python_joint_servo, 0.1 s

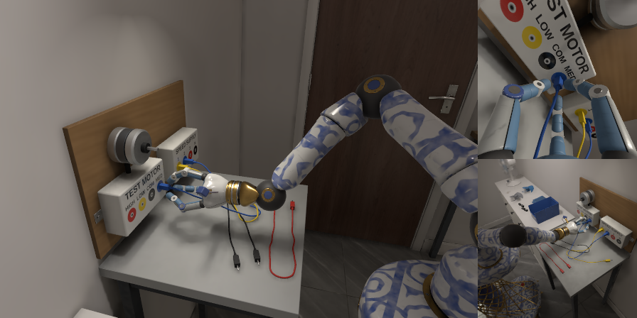R joints 39 64 49 113 -26 -51 28, 707 90 112, 93 36 -9, 36 -79 49, 26, tips 0 -21 147, 18 11 147, -18 11 147. Torso joints 523. Camera 205 516 505, 52 -74 -43, -81 -58 2
arm.servo_j([0.689, 1.115, 0.854, 1.974, -0.458, -0.896, 0.492])
arm.gripper.move(0.026)
arm.move_thumb(0.000, -0.021, 0.147)
arm.move_index(0.018, 0.011, 0.147)
arm.move_middle(-0.018, 0.011, 0.147)
torso.move(0.523)

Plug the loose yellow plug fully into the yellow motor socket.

arm.servo_j([0.697, 1.108, 0.856, 1.990, -0.458, -0.903, 0.492])
arm.move_thumb(0.000, -0.022, 0.147)
arm.move_index(0.018, 0.010, 0.147)
